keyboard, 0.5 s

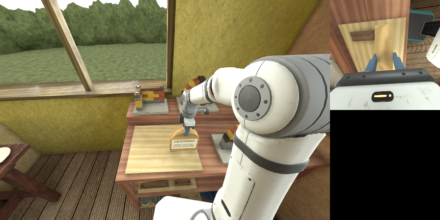R 118 511 439, 0 100 0, 5 0 -100, 43. Base. Head 8 39. Camera 753, 0 63 77, 100 0 0

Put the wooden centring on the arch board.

> a4 f15 s2 x10
